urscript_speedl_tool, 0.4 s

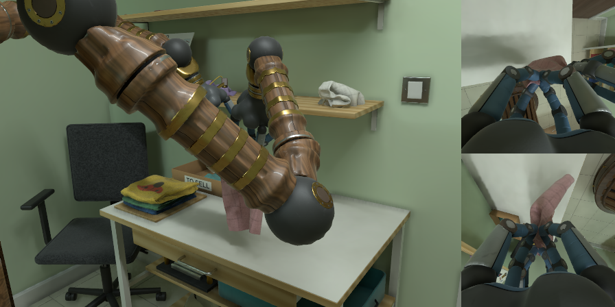R 49 287 1046, -9 89 44, -98 -1 -19, 6, tips 0 -14 175, 10 1 173, 1 12 174, -10 -4 174. L -21 283 1099, 45 89 2, 89 -45 6, 5, tips 0 13 175, 10 3 173, -2 -12 174, -12 0 175. Base. Camera 617, -1 28 96, 100 4 0

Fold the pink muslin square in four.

speedl(in_tool([-0.001, -0.001, 0.001, 0.00, 0.00, 0.00]), a=5) # right
rq_move(255) # right
set_thumb([0.000, 0.000, 0.000]) # right
set_index([0.000, 0.000, 0.000]) # right
set_middle([0.000, 0.000, 0.000]) # right
set_ring([0.000, 0.000, 0.000]) # right
speedl(in_tool([0.001, 0.000, 0.001, 0.00, 0.00, 0.00]), a=5) # left
rq_move(255) # left
set_thumb([0.000, 0.000, 0.000]) # left
set_index([0.000, 0.000, 0.000]) # left
set_middle([0.000, 0.000, 0.000]) # left
set_ring([0.000, 0.000, 0.000]) # left
set_base([-0.126, -0.111, 0.001])
